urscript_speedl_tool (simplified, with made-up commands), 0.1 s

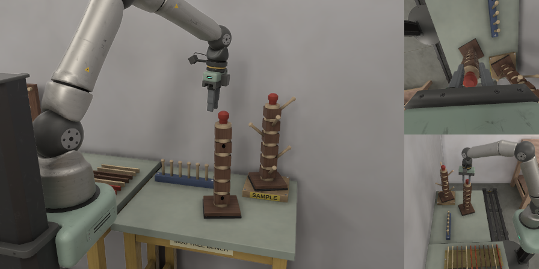R 37 293 1159, -8 100 3, 38 0 93, 31. Base. Camera 1391, 0 32 95, 100 -1 0

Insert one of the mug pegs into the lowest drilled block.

speedl(in_tool([0.060, 0.025, 0.042, 0.03, 0.14, -0.71]), a=5)
rq_move(183)
set_base([0.000, 0.000, 0.00])
